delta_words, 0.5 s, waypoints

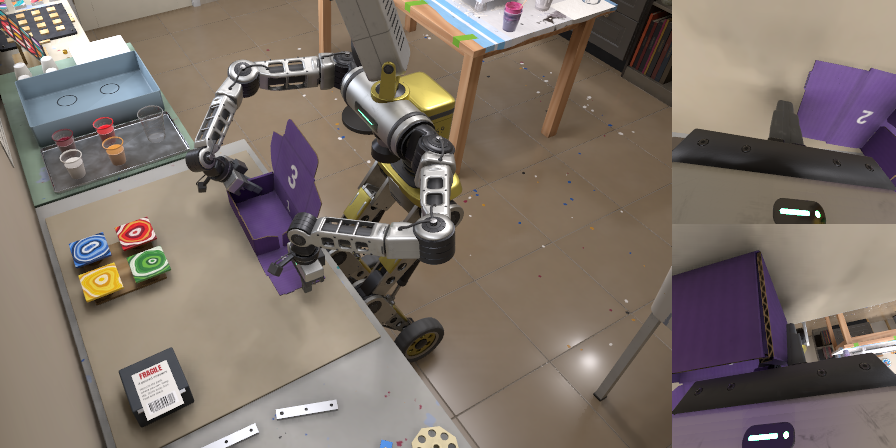R -230 1152 1243, 60 74 29, -44 0 90, 9. L -71 1155 884, 0 100 0, -43 0 90, 0. Base. Camera 1196, 0 72 69, 100 0 0

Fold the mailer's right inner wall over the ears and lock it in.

R down 1 tipaway 0 close 9 L left 2 down 15 away 2 tipaway 0 open 1 B500500500
